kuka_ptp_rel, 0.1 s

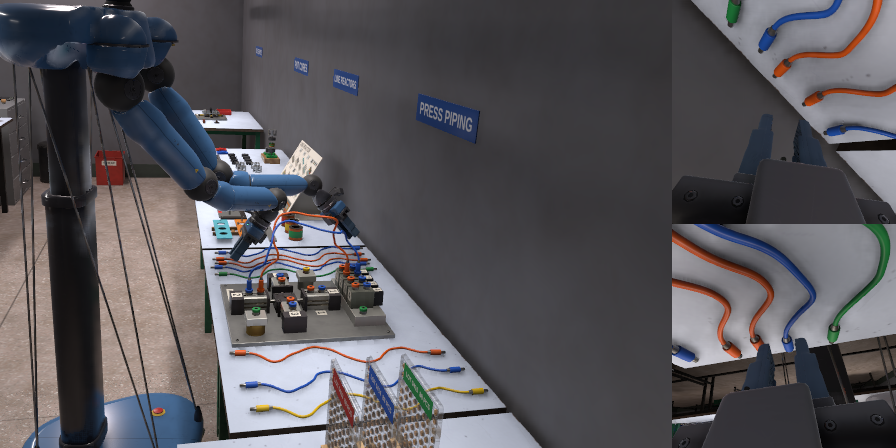R joints -47 36 43 21 -106 39, 332 164 849, -55 -8 -83, 15 -99 -1, 24. L joints 12 25 65 15 -49 -157, 726 312 889, 68 -4 -73, -47 74 -48, 24. Torso joints 737. Base. Camera 465 -1782 1559, 9 95 -29, 99 -8 7

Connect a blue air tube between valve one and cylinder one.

R: PTP_REL {A1 0.14, A2 -0.45, A3 0.88, A4 0.05, A5 -0.38, A6 -0.02}
L: PTP_REL {A1 -0.22, A2 -0.10, A3 0.28, A4 -0.33, A5 -0.10, A6 0.33}
